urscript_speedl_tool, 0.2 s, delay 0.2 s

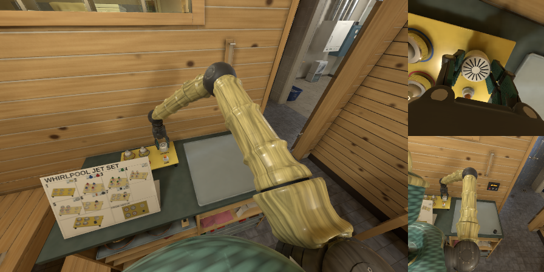R -288 661 692, 0 100 0, 96 0 28, 57. Base. Head -22 40. Camera 753, 0 64 77, 100 0 0

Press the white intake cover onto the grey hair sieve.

speedl(in_tool([0.000, 0.000, 0.011, 0.00, 0.00, 0.00]), a=5)
rq_move(148)
set_base([0.000, 0.000, 0.00])
set_head([0.00, 0.00])
